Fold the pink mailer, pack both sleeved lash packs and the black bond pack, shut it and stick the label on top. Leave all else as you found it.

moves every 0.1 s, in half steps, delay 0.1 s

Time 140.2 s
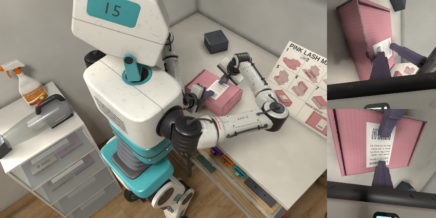C552 R552751484482589542435457563000e576688382 L538751467560550562535414536000e483683491

R508468494 L486464500492502508500
R514448478498500496500 L478444524490500510500
R519442456494500492540 L463446545484498514540
R525456440492500492540 L453462559480498518540
R531472430490500492540 L447476567480500520540e403452580
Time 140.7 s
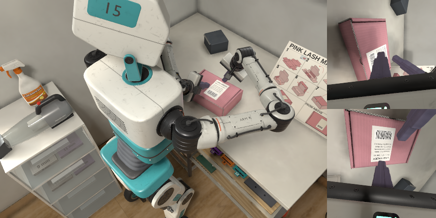C552 R555740477486591539434462564000e578682378 L532740473555562556543422545000e476674501

R533480425490500490540 L445482571478500520540e389454572
R533482423490498490540e507474448 L443482569478500520540e381462562
R533482423490498490540e507474448 L443482569478500520540e381470548
R533482425490500490521 L445484569478500520540
R529486432490500492500 L451486561480500518523
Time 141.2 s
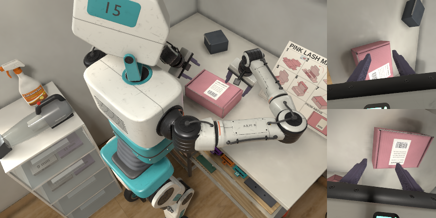C552 R564734457494595531430474567090e580676363 L516734493541582541557442558077e445663520

R525486444490500492500 L457486553484498516500
R519490456492500494500 L467490541488498514500
R514494468494500496500 L476492530492500510500
R508496482 L486496516
hold
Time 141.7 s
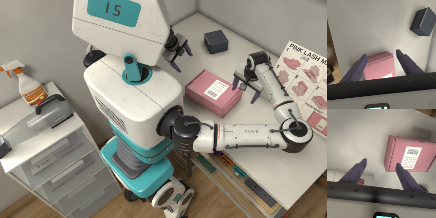C552 R570731444500597525429482569090e580673354 L507731504530591530563457565089e425661524

hold
R500502500
hold
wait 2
L500500502498500500500
hold
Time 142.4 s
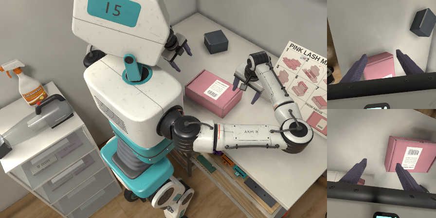C552 R570731443500597524429483569090e580673353 L507731504530590531563457565089e424661524

hold
hold
hold
hold
hold
